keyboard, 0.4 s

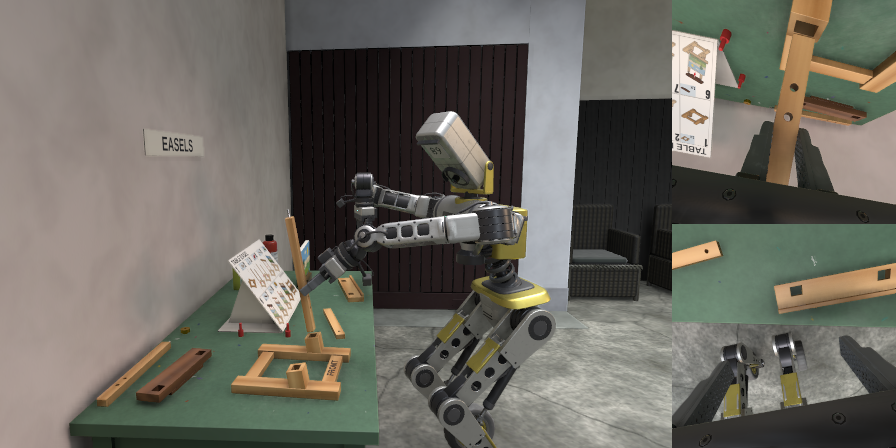R 98 285 1573, 0 100 0, -19 0 98, 110. L -79 327 1107, -76 64 12, -15 0 -99, 23. Base. Camera 1198, 0 14 99, 100 1 0

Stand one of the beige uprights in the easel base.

L> d1 f5 s1 e1 x10
